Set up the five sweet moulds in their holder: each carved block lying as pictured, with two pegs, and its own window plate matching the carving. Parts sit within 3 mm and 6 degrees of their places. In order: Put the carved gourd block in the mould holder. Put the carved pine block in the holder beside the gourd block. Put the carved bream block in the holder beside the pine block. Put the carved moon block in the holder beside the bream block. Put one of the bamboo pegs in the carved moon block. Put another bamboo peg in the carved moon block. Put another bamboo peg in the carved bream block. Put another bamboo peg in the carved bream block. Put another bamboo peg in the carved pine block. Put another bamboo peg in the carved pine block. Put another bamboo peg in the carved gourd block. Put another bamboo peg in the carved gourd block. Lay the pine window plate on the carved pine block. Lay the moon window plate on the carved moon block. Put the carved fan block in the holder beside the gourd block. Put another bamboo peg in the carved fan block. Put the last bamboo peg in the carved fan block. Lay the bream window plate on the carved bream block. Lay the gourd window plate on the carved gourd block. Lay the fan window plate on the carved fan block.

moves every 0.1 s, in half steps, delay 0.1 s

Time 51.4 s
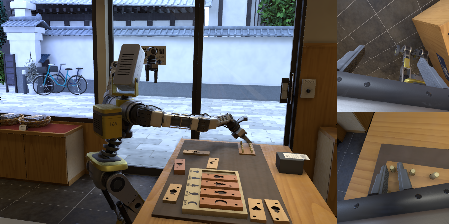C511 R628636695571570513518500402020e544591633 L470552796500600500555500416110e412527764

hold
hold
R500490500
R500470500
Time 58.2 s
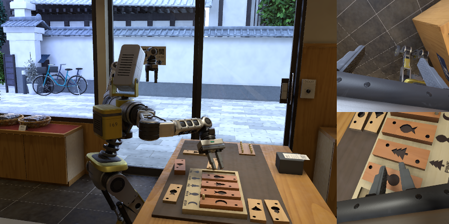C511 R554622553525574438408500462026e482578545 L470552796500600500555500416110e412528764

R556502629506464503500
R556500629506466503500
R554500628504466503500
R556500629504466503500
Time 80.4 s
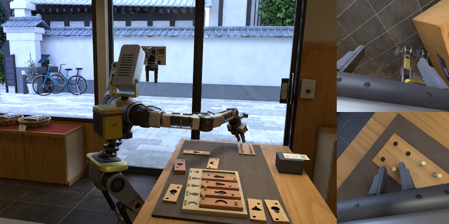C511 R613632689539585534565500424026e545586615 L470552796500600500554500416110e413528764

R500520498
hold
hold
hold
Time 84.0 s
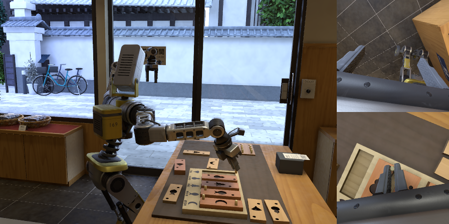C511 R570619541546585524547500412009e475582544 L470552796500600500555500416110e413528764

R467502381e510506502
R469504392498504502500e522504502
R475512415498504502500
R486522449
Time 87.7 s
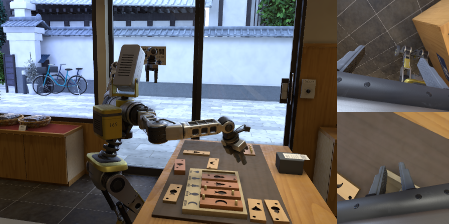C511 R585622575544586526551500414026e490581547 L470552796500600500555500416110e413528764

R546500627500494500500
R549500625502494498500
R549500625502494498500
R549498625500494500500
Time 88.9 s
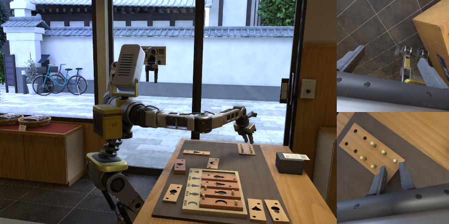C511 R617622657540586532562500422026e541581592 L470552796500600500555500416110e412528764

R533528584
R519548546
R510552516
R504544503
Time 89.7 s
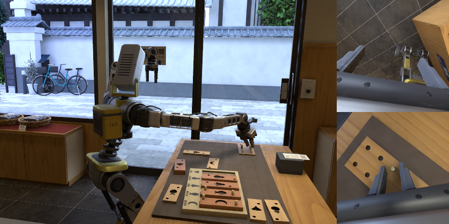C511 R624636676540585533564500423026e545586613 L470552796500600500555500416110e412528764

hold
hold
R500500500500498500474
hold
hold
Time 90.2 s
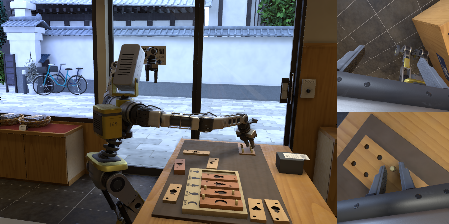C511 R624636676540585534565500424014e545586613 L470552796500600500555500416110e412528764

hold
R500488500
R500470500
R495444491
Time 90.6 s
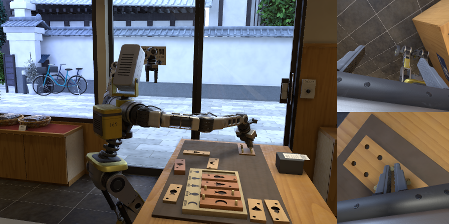C511 R624636676540585534565500424009e545586613 L470552796500600500555500416110e412528764

R485422477500498500500
R469426451500494500500
R451456417500490502500
R438482395500488502500
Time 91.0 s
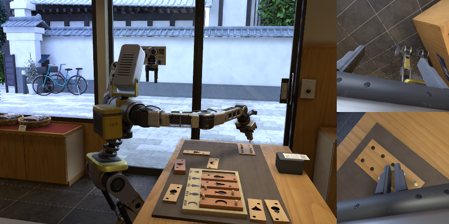C511 R621622671540585534566499425009e544580605 L470552796500600500555500416110e412528764

R431496388500488502500
R429502389500488502500
R431502390500486500500
R433502388500486500500
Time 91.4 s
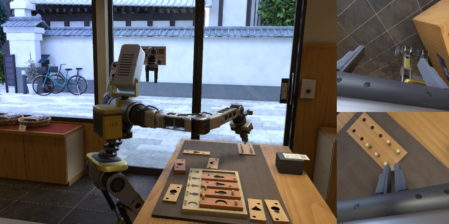C511 R607619648536585537572500431009e534581579 L470552796500600500554500416110e412528764

R433502388500488502500
R431502390500488502500
R431502390500486502500
R431500388500486502500e406500440
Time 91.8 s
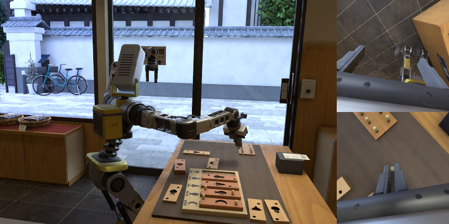C511 R594619627533585540578499437009e516580559 L470552796500600500555500416110e412528764

R431502388500486502500e405506448
R433502388500488500500e406508456
R433500388500488500500e408504469
R433502388500488502500e413506476
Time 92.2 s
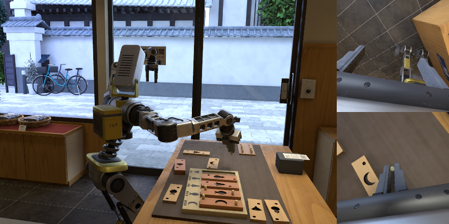C511 R577619600529585544584499446009e495581548 L470552796500600500554500416110e413528764

R433500388500488502500e422506483
R433500390500486500500e429510491
R433500390500486500500e438508494
R433502390500488500500e446504497
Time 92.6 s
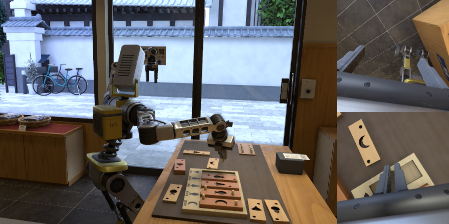C511 R562619576525585546589500454009e478582544 L470552796500600500554500416110e413528764

R433500388500488502500e453506501
R434500392498488502500e467504501
R439504399498488500500
R454512422498490500500
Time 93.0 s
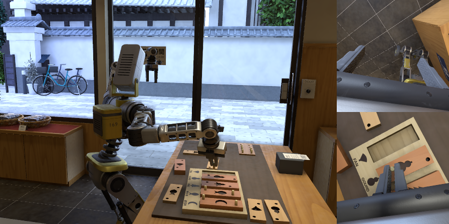C511 R548619553520585548592500462009e467583544 L470552796500600500555500416110e412528764

R473522453
R489524480
R497512493
R500502498500500500500
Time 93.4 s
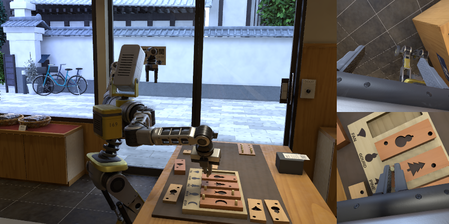C511 R540623541518585549594500466009e465584544 L470552796500600500555500416110e412528764

hold
hold
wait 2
R502500502
hold
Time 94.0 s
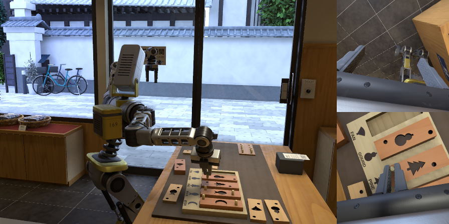C511 R540623541518585549594500466009e465584544 L470552796500600500555500416110e412528764

hold
hold
R498510498
R499518496
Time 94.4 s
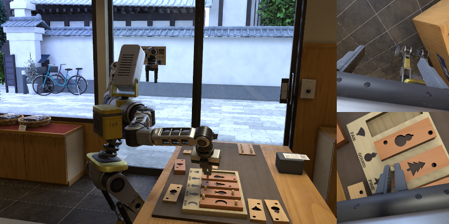C511 R541623541518585549594500466009e465584544 L470552796500600500555500416110e412528764

R498522498
R500524500
R500524500
R500522500
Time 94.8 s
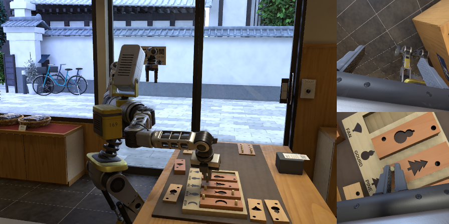C511 R540628541518585549594500466009e465585544 L470552796500600500554500416110e412528764

R500516500
hold
hold
R500502500500500502511
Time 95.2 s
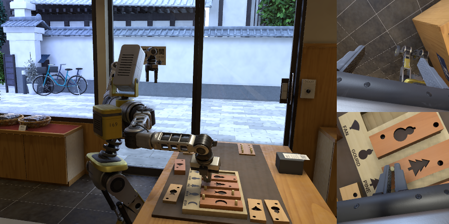C511 R540631541518585549594499466009e465586544 L469552796500600500555500416110e412528764

hold
hold
hold
R500488500
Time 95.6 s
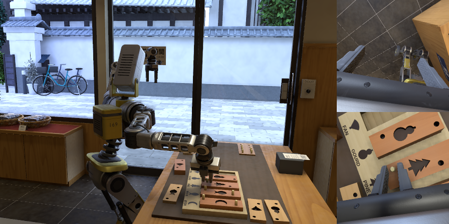C511 R540631541517586549594500466020e465586544 L470552796500600500555500416110e412528764

R502468500
R513460522500502500500e500492500
R531466560498506500500e506498499
R548478591496510501500e508494499
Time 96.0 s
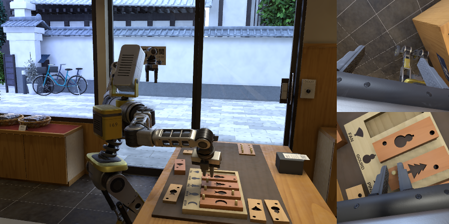C511 R542625544518586548594500465020e466584544 L469552796500600500555500416110e413528764

R555488608495512503500e520494499
R558498615495512503506
R560500617496512501500
R560502615496512501500
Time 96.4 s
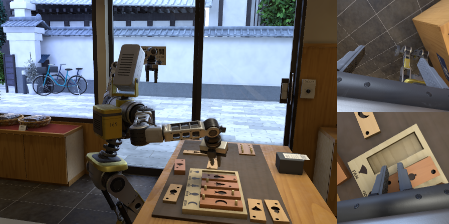C511 R554623567520588543590500457026e470583544 L470552796500600500554500416110e412528764

R560500615495514503500e572490506
R558500615495514503500e583494513
R558500615495514503500e594492521
R558500615495512503500e600494530
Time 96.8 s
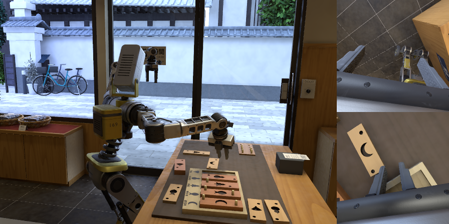C511 R567623592522590538586501449026e486580545 L470552796500600500555500416110e413528764

R560500617496512501500e605500539
R560500615496514501500
R558498615495514503500
R558500615495514503500
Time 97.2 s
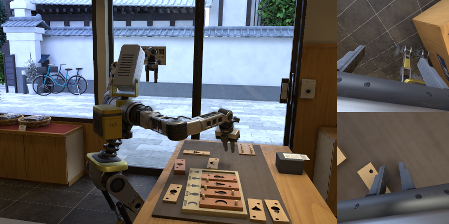C511 R580623617523592532581500441026e508580554 L470552796500600500554500416110e413528764

R558500615495514503500
R558500615495512503500
R558500617495512503500
R558500617495512503500e573494615
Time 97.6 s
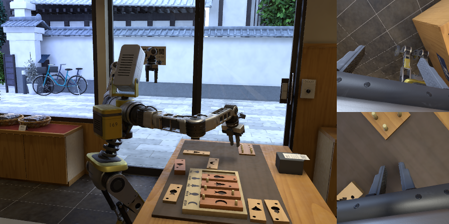C511 R593623642523594527575501434026e530581572 L470552796500600500555500416110e412528764

R558498617496514501500e557490627
R558500615496514501500e547492633
R559504613497512504500e533492645
R550518593497510504500
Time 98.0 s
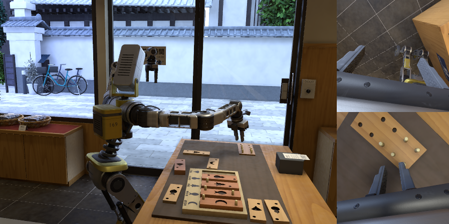C511 R606623667522595521568500426026e543580600 L470552796500600500554500416110e412528764

R531542558
R516552525
R507550505500502498500
R502538500
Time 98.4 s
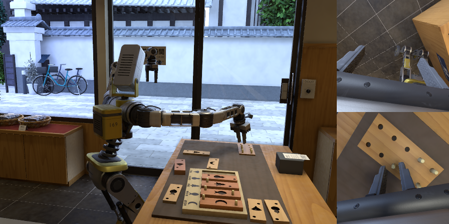C511 R612631678522596519565501424026e546582620 L470552796500600500554500416110e412528764

R500530500
R500518498
hold
hold
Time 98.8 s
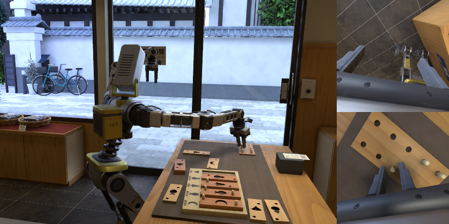C511 R612637678523595519565500424026e546585620 L470552796500600500555500416110e413528764

R500500500
hold
R500500500500500500474
hold
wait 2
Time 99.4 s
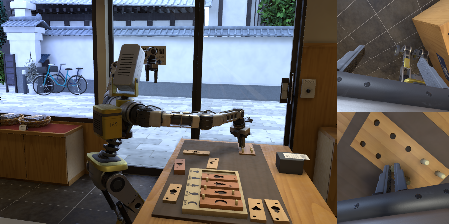C511 R612637678523595519565500424009e546585619 L470552796500600500555500416110e413528764

R500490500
R500470500
R497446491
R494422477
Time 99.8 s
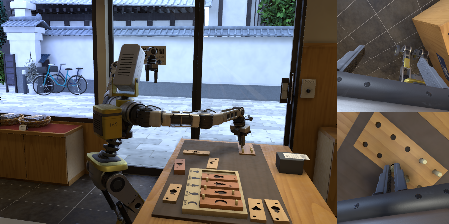C511 R612633678523595519565500424008e546583619 L470552796500600500555500416110e413528764

R484426447
R472454412
R464482387
R459496378
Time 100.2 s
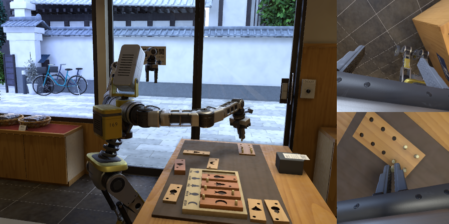C511 R607620664523595519564500424008e545578607 L470552796500600500555500416110e413528764

R459502378
R459502378
R459502378
R459502378
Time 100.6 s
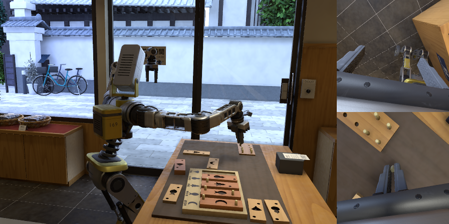C511 R598620638523595520564500424008e536580581 L470552796500600500555500416110e413528764

R461502378
R461500380
R461500380
R461500380
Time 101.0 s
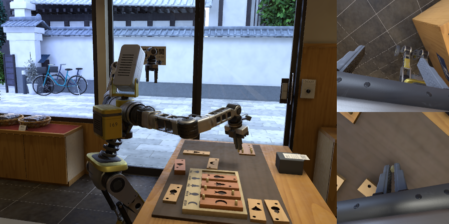C511 R590620612523595520565500424008e521580563 L470552796500600500555500416110e413528764

R461500378
R461500378e426502456
R461500378e431506465
R461500380e436508471
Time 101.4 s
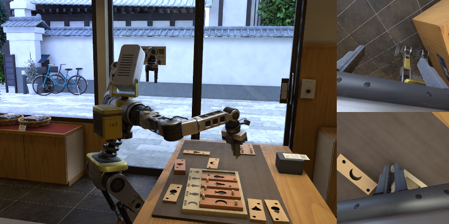C511 R581620586523595520565500424008e504580551 L470552796500600500555500416110e413528764

R461500380e441506478
R461500380e446504483
R461500380e456500487
R461500378e463502492
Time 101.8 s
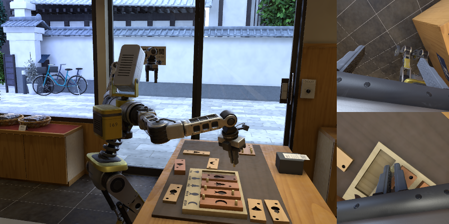C511 R572620560523595520565500424009e490581546 L470552796500600500554500416110e413528764

R464502383e475502494
R465504393e482504497
R473512417
R486522451
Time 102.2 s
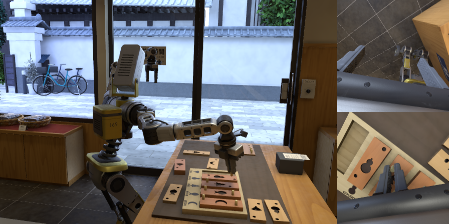C511 R564620536523595520564501424009e484582545 L470552796500600500555500416110e412528764

R493522479
hold
R500502498
hold
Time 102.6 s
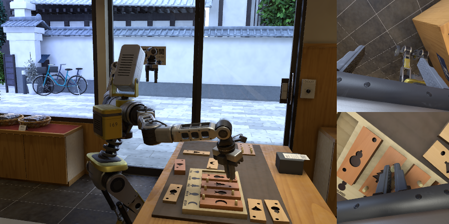C511 R563624531523595519565500424009e483582545 L470552796500600500555500416110e413528764

hold
R498508500
R498518500
R498522500
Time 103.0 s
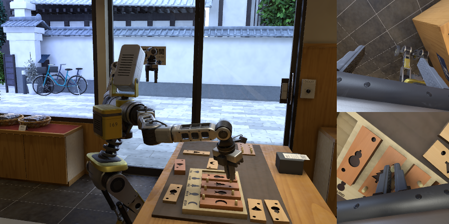C511 R562625531523596519565500424009e483582545 L470552796500600500555500416110e413528764

R500522500
R500524500
R500522500
R500516500
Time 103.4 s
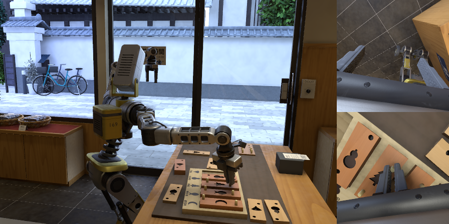C511 R562630531523595519565500424009e482583545 L469552796500600500555500416110e413528764

hold
hold
hold
R500500500500500500511
hold
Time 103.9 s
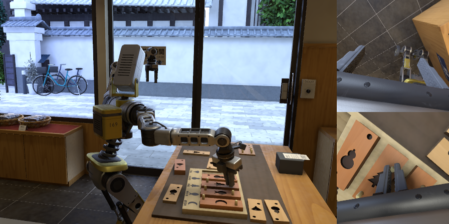C511 R562631531523595519565500424009e482583545 L470552796500600500555500416110e413528764

hold
hold
R500490500
R502470500
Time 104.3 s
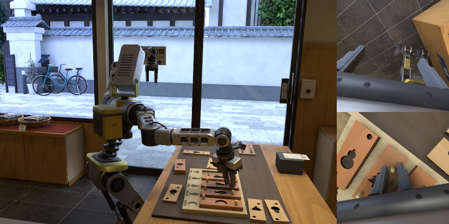C511 R562631531523595519565500424020e482583545 L470552796500600500555500416110e412528764

R512458524500498500500
R530464568502496498500e516498503
R544478602503494496500e524502504
R552490618505494495500e527506506
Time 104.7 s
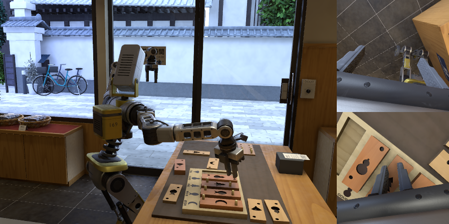C511 R567624540523595521566500425020e484582545 L469552796500600500555500416110e413528764

R553498622505494495506
R555500624505492495500
R555500626505492495500
R553500626507492495500
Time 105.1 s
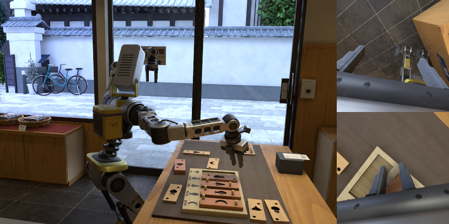C511 R578623567526593525570500428026e492582547 L470552796500600500555500416110e413528764

R553500624507494497500
R555500624505494497500
R555498624505492495500
R553498624505492495500
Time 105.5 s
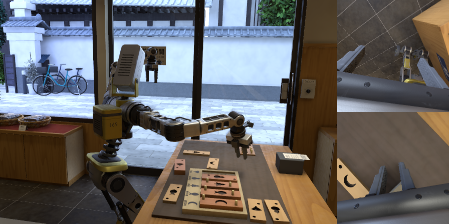C511 R590623594527592529573500432026e506581553 L470552796500600500555500416110e412528764

R553498622505494495500
R555500624505494495500
R555500624507494495500e572494570 Le502500500
R553498624507492495500
